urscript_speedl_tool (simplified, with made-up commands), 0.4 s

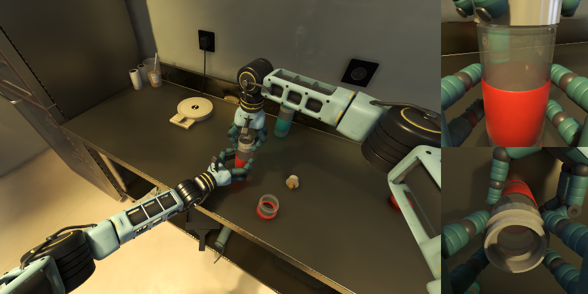R 82 439 442, 0 100 0, -96 0 26, 41, tips 20 -28 130, 19 30 131, -19 30 131, -19 -28 130. L 76 516 440, 78 0 63, 63 0 -78, 50, tips 19 34 131, 19 -32 131, -19 -32 131, -19 34 131. Base. Camera 588, 0 72 69, 100 0 0

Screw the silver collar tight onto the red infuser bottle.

right: speedl(in_tool([-0.002, 0.000, 0.000, 0.00, 0.00, -0.02]), a=5)
right: rq_move(189)
right: set_thumb([0.003, -0.070, 0.025])
right: set_index([-0.003, 0.103, 0.050])
right: set_middle([-0.003, 0.105, 0.053])
right: set_ring([-0.003, -0.102, 0.052])
left: speedl(in_tool([0.000, 0.000, 0.000, 0.00, 0.00, 0.00]), a=5)
left: rq_move(175)
left: set_thumb([0.000, 0.000, 0.000])
left: set_index([0.000, 0.000, 0.000])
left: set_middle([0.000, 0.000, 0.000])
left: set_ring([0.000, 0.000, 0.000])
set_base([0.000, 0.000, 0.000])
